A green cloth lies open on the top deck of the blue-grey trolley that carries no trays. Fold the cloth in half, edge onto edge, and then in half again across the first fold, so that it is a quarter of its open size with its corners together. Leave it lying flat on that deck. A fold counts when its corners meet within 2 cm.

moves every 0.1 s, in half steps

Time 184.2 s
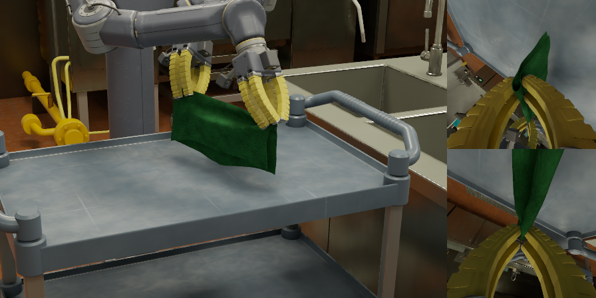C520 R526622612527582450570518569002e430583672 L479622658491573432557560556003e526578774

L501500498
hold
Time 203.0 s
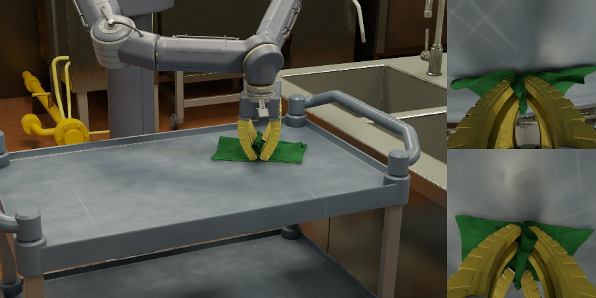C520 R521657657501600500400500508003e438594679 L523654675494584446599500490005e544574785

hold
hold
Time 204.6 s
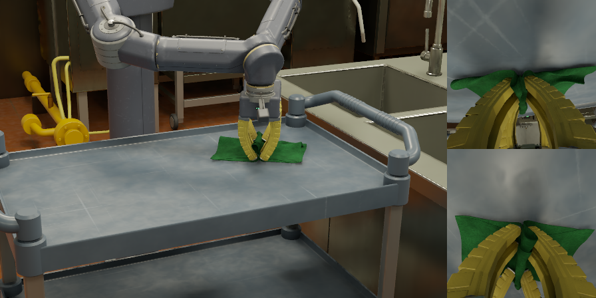C520 R521657657501600500400500508003e438594679 L523654675494584446599500490005e544574785

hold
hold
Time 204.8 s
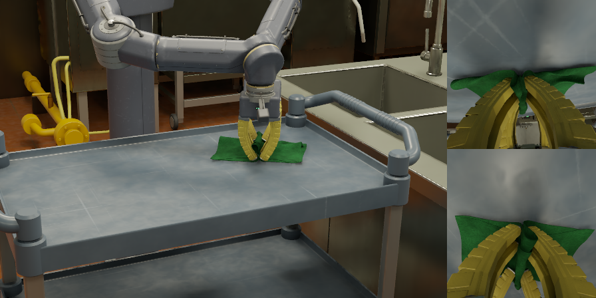C520 R521657657501600500400500508003e438594679 L523654675494584446599500490005e544574785

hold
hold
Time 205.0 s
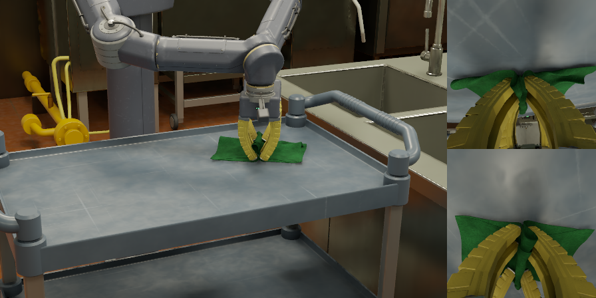C520 R521657657501600500400500508003e438594679 L523654675494584446599500490005e544574785

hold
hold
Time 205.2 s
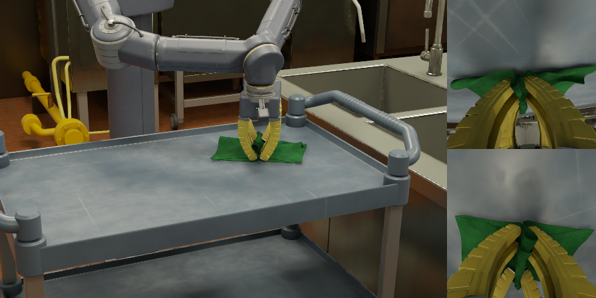C520 R521657657501600500400500508003e438594679 L523654675494584446599500490005e544574785

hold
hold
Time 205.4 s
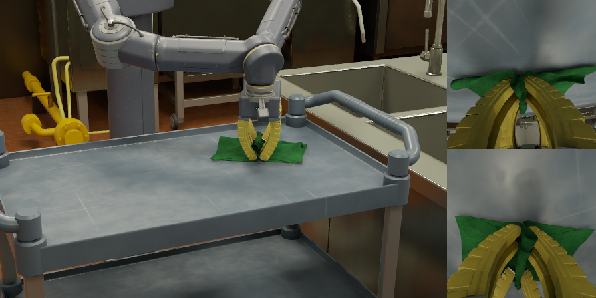C520 R521657657501600500400500508003e438594679 L523654675494584446599500490005e544574785

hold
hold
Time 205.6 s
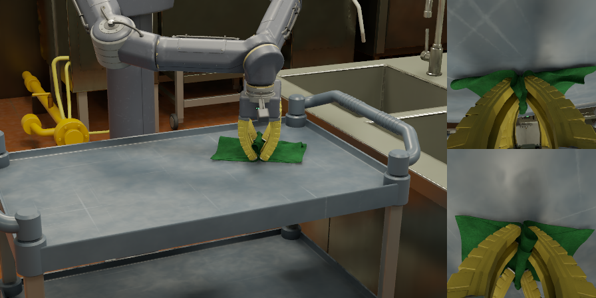C520 R521657657501600500400500508003e438594679 L523654675494584446599500490005e544574785

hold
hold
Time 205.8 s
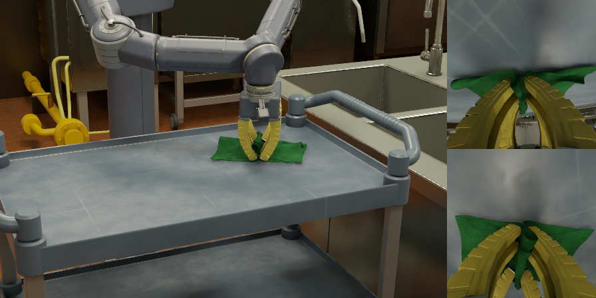C520 R521657657501600500400500508003e438594679 L523654675494584446599500490005e544574785

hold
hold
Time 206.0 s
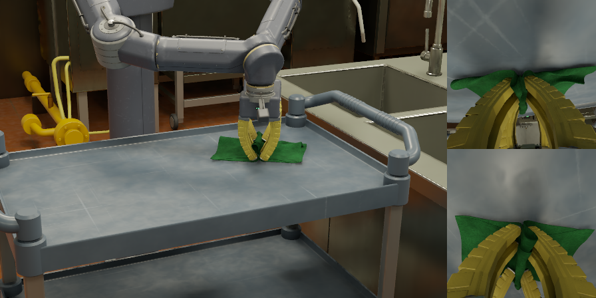C520 R521657657501600500400500508003e438594679 L523654675494584446599500490005e544574785

R500486500499500497500 L502486501499500497500
R500464500498500495500 L503464499500500496500
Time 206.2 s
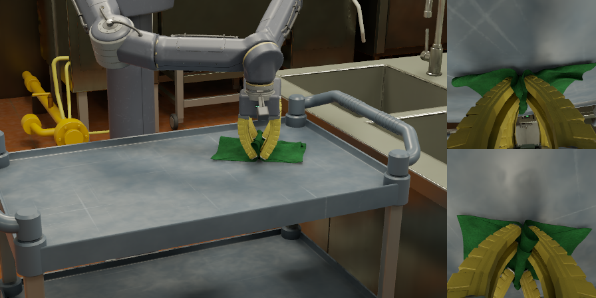C520 R521655657502600500400502508003e437594679 L523652675496584446599499490004e545573786

R504442500498500493500 L505442498498500493500
R510430497499500491500 L509430499499500491500
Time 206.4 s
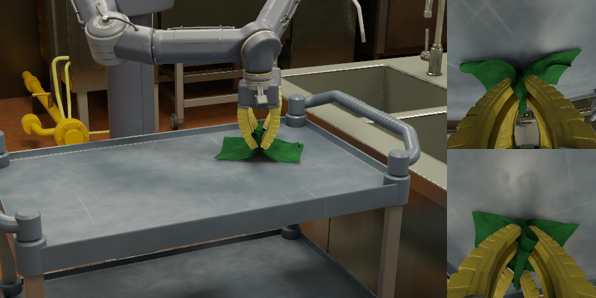C520 R522648657505600499400505508003e435592677 L524645675498584445599496490004e546568785

R516424498499500491500 L515424499500500489500
R520422497499500491500 L520422497500500489500e514444503
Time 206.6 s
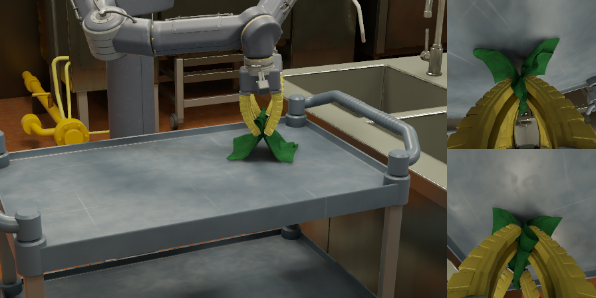C520 R524639657509600498401509508003e434588675 L526637674502583445599491490004e548561785

R527426497499500491500 L527426497499500491500
R529434496501500492500 L529434496499500491500
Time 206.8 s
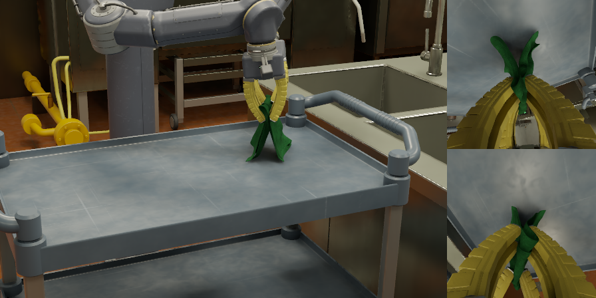C520 R527631657512599498401512508003e435584674 L529629674504583445599488490004e549556786

R529444498501500492500 L529444496499500491500
R525456497500500494500 L525456497500500494500
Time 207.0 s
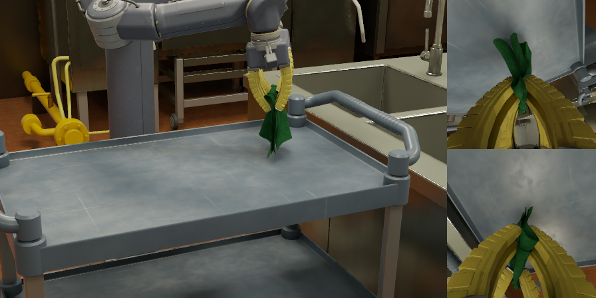C520 R530626656515599499401515508003e437581674 L532623674507583444598485490004e550551786

R516476498500500496500 L515476499
R506492500 L506492500
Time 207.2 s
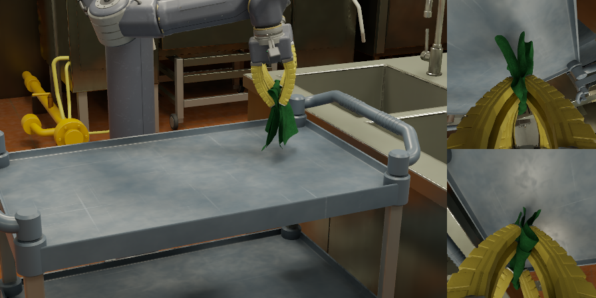C520 R531623656516599498402516508003e438580674 L533621674508583445598484490004e550549787

hold
hold
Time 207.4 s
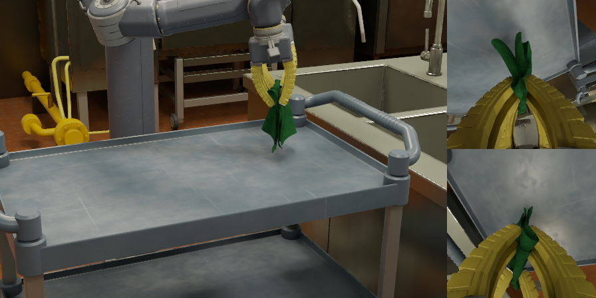C520 R531624656516599498402516508003e438580674 L533621674508583445598484490004e550549787

hold
hold
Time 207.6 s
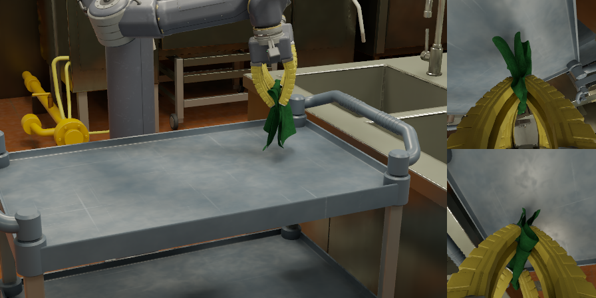C520 R531624656516599498402516508003e438580674 L533621674508583445598484490004e550549787

hold
hold
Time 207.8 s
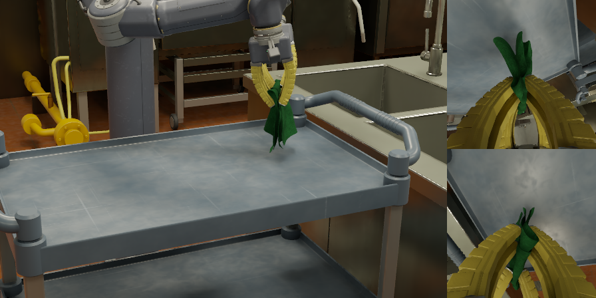C520 R531624656516599498402516508003e438580674 L533621674508583445598484490004e550549787

hold
hold
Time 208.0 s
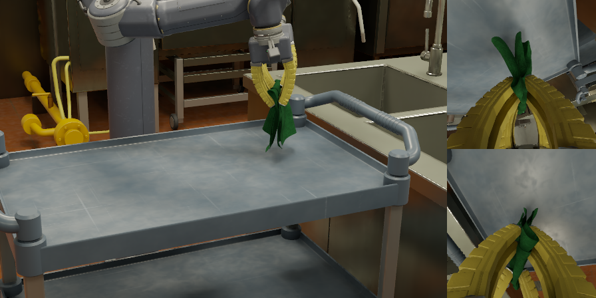C520 R531624656516599498402516508003e438580674 L533621674508583445598484490004e550549787

hold
hold
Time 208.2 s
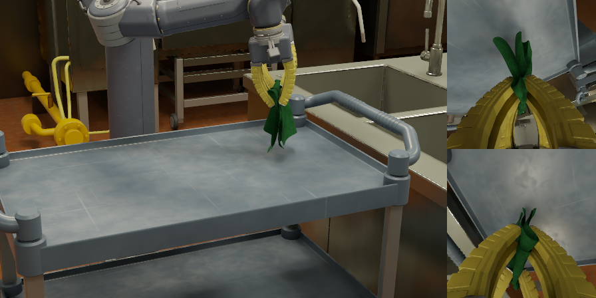C520 R531624656516599498402516508003e438580674 L533621674508583445598484490004e550549787

hold
hold
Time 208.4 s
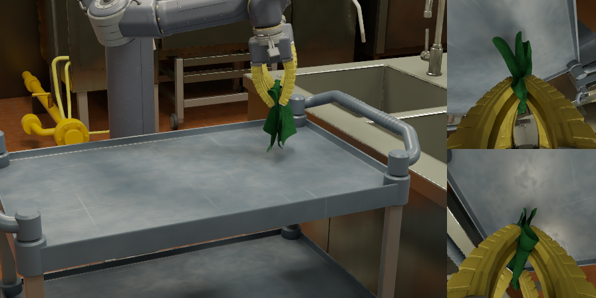C520 R531624656516599498402516508003e438580674 L533621674508583445598484490004e550549787

hold
hold
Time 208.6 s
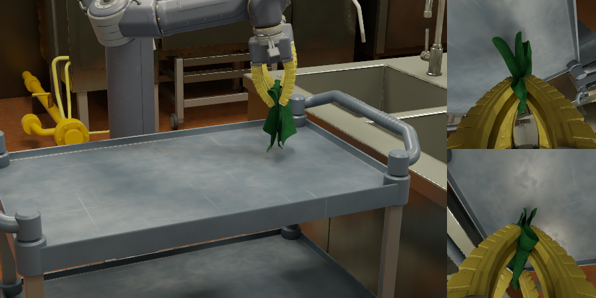C520 R531624656516599498402516508003e438580674 L533621674508583445598484490004e550549787

hold
hold
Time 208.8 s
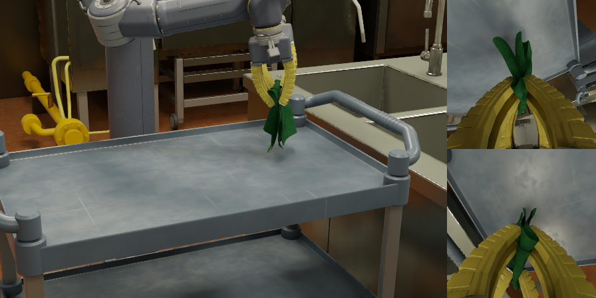C520 R531624656516599498402516508003e438580674 L533621674508583445598484490004e550549787

hold
hold
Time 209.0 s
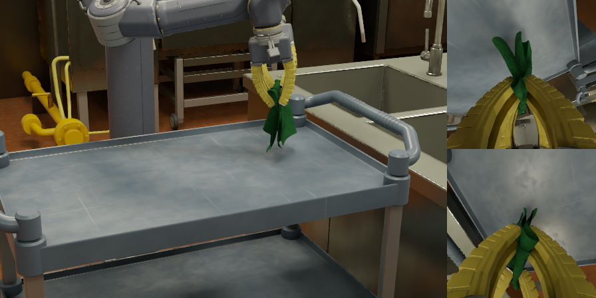C520 R531624656516599498402516508003e438580674 L533621674508583445598484490004e550549787

R485510501499500491500 L482510502498500493500
R467522502497500480500 L464522503498500484500
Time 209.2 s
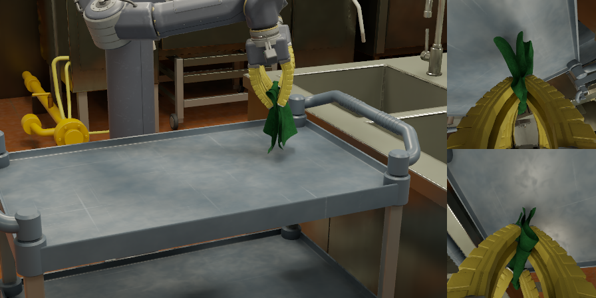C520 R529625657521598498403521508003e436581673 L531623674510582444598481490004e550548786

R450530502497500475500 L449530504498500482500
R447536505499500476500 L448536506498500482500
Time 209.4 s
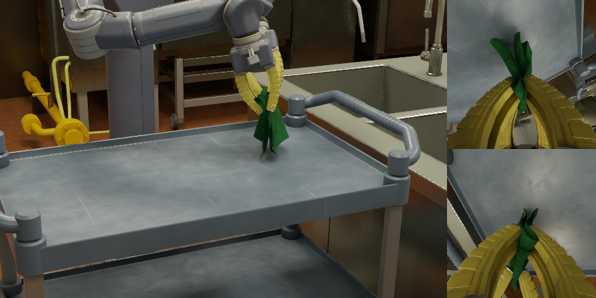C520 R524629657530595496405530508003e425587672 L525626674516581443596474490004e547548784

R444542506499500476500 L444542506498500482500
R438546504499500474500 L438546506498500482500
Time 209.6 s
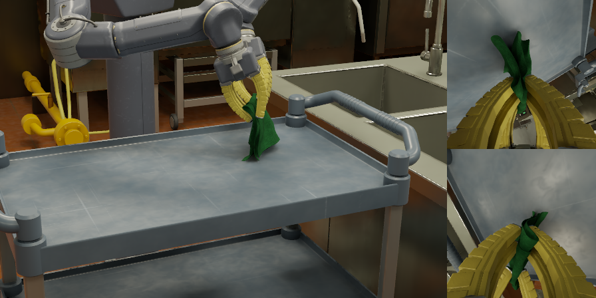C520 R517633658538592496408539508003e413592671 L519631675521579443594467490004e543549780

R436548505499500474500 L435550507498500482500e452524464
R435548507499500476500 L435550507498500482500e448526463
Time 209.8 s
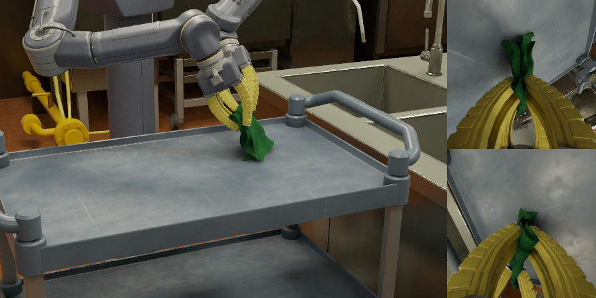C520 R510639658547588495412547508003e401597673 L512636676527577442592461490004e538551777

R435548507499500476500 L435550507498500482500e442524462
R436544505498500478500 L435546507500498483500e439524464
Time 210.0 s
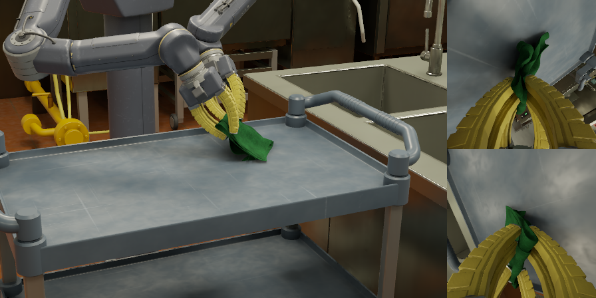C520 R503644659555584494417555507003e388600675 L504642677532575441589455491004e532554773

R438540506497500480500 L440540507499498485500e440524466
R442534506498500482500 L444536506499500487500
